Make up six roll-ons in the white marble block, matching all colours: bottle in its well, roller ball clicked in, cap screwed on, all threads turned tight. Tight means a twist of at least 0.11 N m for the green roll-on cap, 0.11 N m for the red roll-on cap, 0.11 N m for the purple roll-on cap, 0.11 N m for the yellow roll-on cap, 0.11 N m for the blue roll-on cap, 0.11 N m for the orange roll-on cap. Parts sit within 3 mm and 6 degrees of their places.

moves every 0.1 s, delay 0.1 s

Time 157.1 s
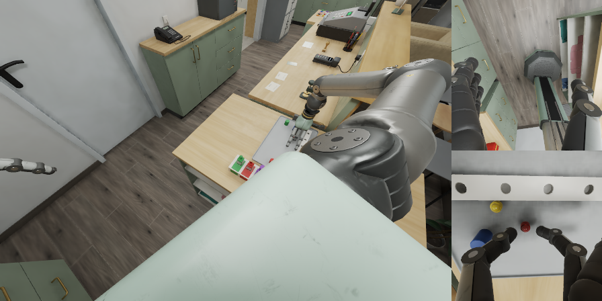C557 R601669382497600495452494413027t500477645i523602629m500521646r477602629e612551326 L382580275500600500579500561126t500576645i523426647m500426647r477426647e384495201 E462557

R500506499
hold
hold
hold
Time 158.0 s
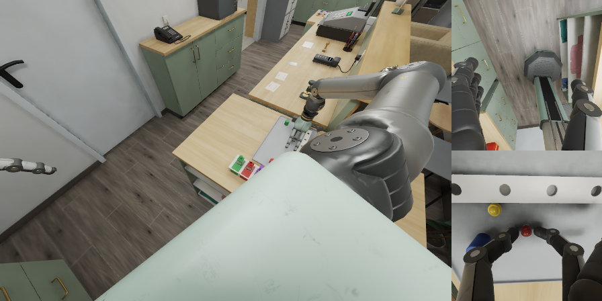C557 R601672382497600495452494413020t500480644i523602629m500517646r477602629e611553327 L382580275500600500579500561126t500576645i523426647m500426647r477426647e384495201 E462557

Rt500504500
Rt500504500m500495500
Rt500504500m500495500
R500494499t500505498i500499501m500490496r500499501
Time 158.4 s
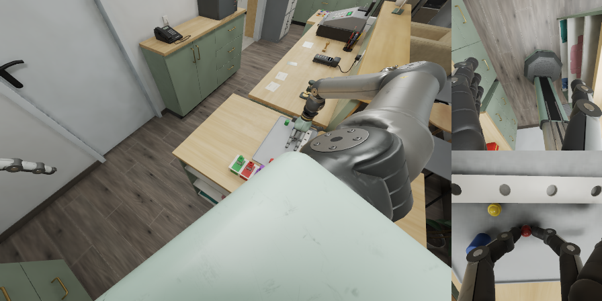C557 R601672382497600495452494413013t500483645i523602629m500514647r477602629e611553327 L382580275500600500579500561126t500576645i523426647m500426647r477426647e384495201 E462557

R499488497t500517492i500497503m500472485r500495504
R493480493t500528484i500494505m500459470r500494505
R483474487t500530482i500494505m500457467r500494505
R471473478500501500500t500531482i500494505m500457467r500494505
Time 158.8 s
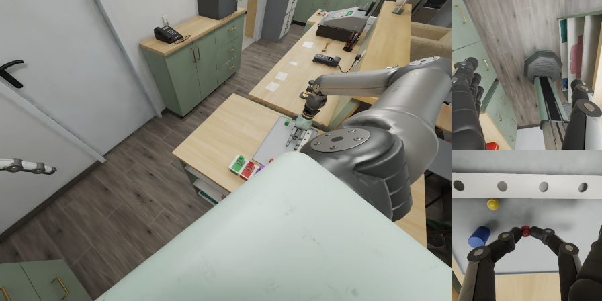C557 R599666381497600495452495413008t500485644i523599632m500511646r477598633e613550325 L382580275500600500579500561126t500576645i523426647m500426647r477426647e384495201 E462557

R460474470500502500500i500494505r500494505
R454477466t500530483i500493505r500493505
R453479465500502500500i500493504r500493504
R453481465i500493504r500495503e504499495
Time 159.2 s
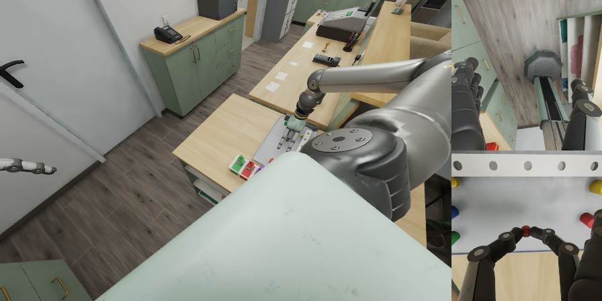C557 R581655368498600496450495413008t500486644i523592638m500511646r477591638e617542319 L382580275500600500579500561126t500576645i523426647m500426647r477426647e384495201 E462557

R452483465499502501500i500493504r500494503
R452484465499502501500i500493504r500493504
R452484463499502500500i500493504
R452484465i500494503r500494503
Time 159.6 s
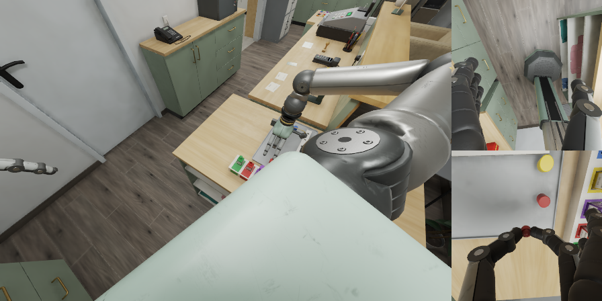C557 R560648353498600496447495415008t500486644i523583643m500511646r477584642e618543318 L382580275500600500579500561126t500576645i523426647m500426647r477426647e384495201 E462557

R452486465499502500500
R452490464
R454494465500502500500i500498501r500498501
R466504474
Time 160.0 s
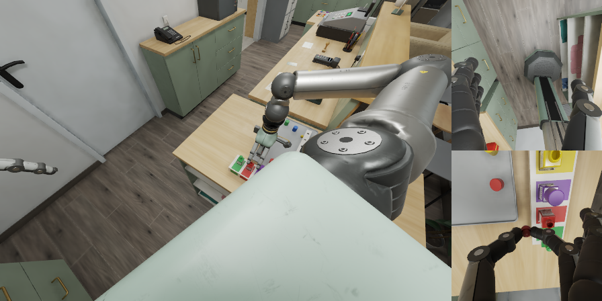C557 R540643338498600496445495416008t500486644i523579645m500511646r477579645e612549327 L382580275500600500579500561126t500576645i523426647m500426647r477426647e384495201 E462557

R479513484
R491514491
R498509497
R501504499
